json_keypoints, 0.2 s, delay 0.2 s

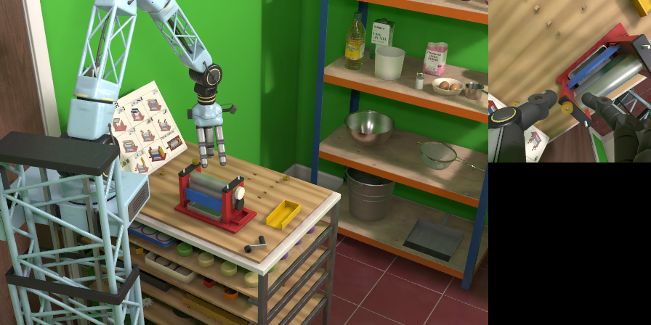R 563 -167 219, 0 0 -100, -89 -45 0, 37, tips 0 -31 176, 30 125 157, 0 29 178, -30 123 159. Base. Camera -1330 -820 1347, 83 23 -51, 27 -96 0
{"arm": {"points": [563.6, -167.5, 338.5, 588.8, -154.5, 218.5, 538.0, -180.3, 218.6], "thumb": [0.0, -31.3, 176.0], "index": [30.3, 124.6, 156.9], "middle": [0.0, 29.0, 178.0], "ring": [-30.3, 122.6, 158.9]}, "base": [0.0, 0.0, 0.000]}

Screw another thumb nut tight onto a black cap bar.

{"arm": {"points": [587.5, -229.9, 356.9, 601.2, -203.2, 237.2, 576.1, -254.7, 236.6], "thumb": [0.0, -31.5, 175.9], "index": [30.3, 124.9, 157.2], "middle": [0.0, 29.4, 178.1], "ring": [-30.3, 125.7, 155.8]}, "base": [0.1, 0.0, 0.001]}
